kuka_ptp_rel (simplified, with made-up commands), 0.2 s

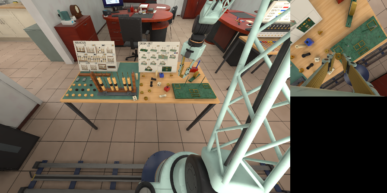R joints 8 28 113 2 39 34, 698 -92 935, 1 2 -100, -70 -72 -2, 29. Torso joints 24. Base. Camera 55 211 1447, 62 1 -79, 1 -100 0

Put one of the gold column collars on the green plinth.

PTP_REL {A1 2.88, A2 -0.04, A3 -2.13, A4 0.00, A5 2.17, A6 -2.87}
GRIP(21.1)
